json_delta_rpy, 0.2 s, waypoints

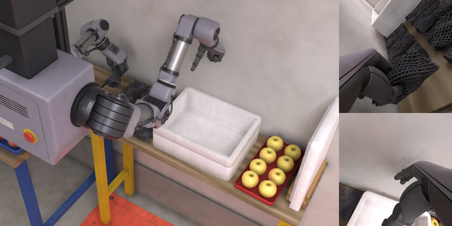R 616 -196 320, -11 22 -97, 98 -12 -14, 96, tips 15 -12 123, 26 105 124, 5 106 125, -11 40 66, -27 37 60. L 646 216 70, 20 -1 -98, -10 99 -3, 0, tips 15 -39 122, 21 -55 125, 5 -53 123, -11 -40 60, -27 -38 55. Base. Camera -650 -794 1376, 63 36 -69, 53 -85 3

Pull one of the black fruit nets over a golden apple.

{"right": {"position": {"x": 0.3, "y": -0.1, "z": 0.2}, "thumb": {"thumb_x": 0.0, "thumb_y": 0.3, "thumb_z": 0.1}, "ring": {"ring_x": 0.1, "ring_y": 0.2, "ring_z": 0.0}, "little": {"little_x": -0.4, "little_y": -0.1, "little_z": 0.7}}, "left": {"position": {"x": -6.7, "y": -24.0, "z": 20.1}, "rotation": {"roll": -4.2, "pitch": 7.8, "yaw": 4.8}, "thumb": {"thumb_x": 0.0, "thumb_y": -2.0, "thumb_z": 0.0}, "index": {"index_x": 0.0, "index_y": 5.0, "index_z": -1.1}, "middle": {"middle_x": 0.0, "middle_y": 2.0, "middle_z": -0.1}, "ring": {"ring_x": 0.0, "ring_y": -1.0, "ring_z": -3.0}, "little": {"little_x": 0.0, "little_y": 0.0, "little_z": -1.3}}}
